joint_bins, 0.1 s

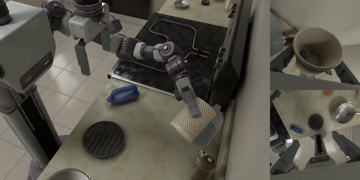R joints 157 0 -127 80 -77 71 155, 445 -41 456, 0 0 -100, 0 -100 0, 104. L joints 56 20 -24 66 -53 0 104, 756 48 228, 57 -80 -17, -26 -38 89, 93. Torso joints 790. Camera 736 -448 853, -27 63 -73, 92 40 0

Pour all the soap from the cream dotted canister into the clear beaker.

128 128 128 128 128 128 128 255 127 127 132 124 127 133 132 196 128
